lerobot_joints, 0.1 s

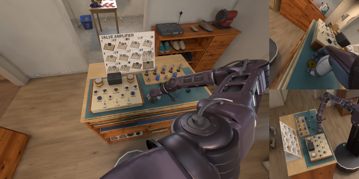R joints 52 89 -97 104 127 -22 -73, 333 -349 23, 0 0 -100, 64 77 0, 26, tips 13 22 104, 19 60 105, 5 60 105, -8 34 54, -18 33 49. Torso joints 759. Base. Head -35 53. Camera 112 -46 612, 50 -34 -80, -57 -82 0
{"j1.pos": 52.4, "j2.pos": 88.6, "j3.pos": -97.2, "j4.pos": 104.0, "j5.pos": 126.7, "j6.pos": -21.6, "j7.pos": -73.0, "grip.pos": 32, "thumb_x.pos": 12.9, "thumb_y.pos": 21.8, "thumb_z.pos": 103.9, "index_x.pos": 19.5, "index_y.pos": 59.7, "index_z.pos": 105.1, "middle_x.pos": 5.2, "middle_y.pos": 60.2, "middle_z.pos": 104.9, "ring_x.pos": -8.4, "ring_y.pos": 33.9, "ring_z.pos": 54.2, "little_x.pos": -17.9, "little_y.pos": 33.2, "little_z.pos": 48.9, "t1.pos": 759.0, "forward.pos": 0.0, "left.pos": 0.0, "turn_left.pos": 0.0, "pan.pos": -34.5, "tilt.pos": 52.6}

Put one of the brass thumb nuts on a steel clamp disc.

{"j1.pos": 52.2, "j2.pos": 88.3, "j3.pos": -97.3, "j4.pos": 103.8, "j5.pos": 127.0, "j6.pos": -21.2, "j7.pos": -73.5, "grip.pos": 42, "thumb_x.pos": 13.0, "thumb_y.pos": 16.3, "thumb_z.pos": 104.3, "index_x.pos": 20.0, "index_y.pos": 62.9, "index_z.pos": 105.5, "middle_x.pos": 5.2, "middle_y.pos": 62.5, "middle_z.pos": 105.5, "ring_x.pos": -8.1, "ring_y.pos": 34.3, "ring_z.pos": 55.2, "little_x.pos": -17.6, "little_y.pos": 33.2, "little_z.pos": 50.6, "t1.pos": 759.0, "forward.pos": 0.0, "left.pos": 0.1, "turn_left.pos": 0.0, "pan.pos": -34.5, "tilt.pos": 52.6}
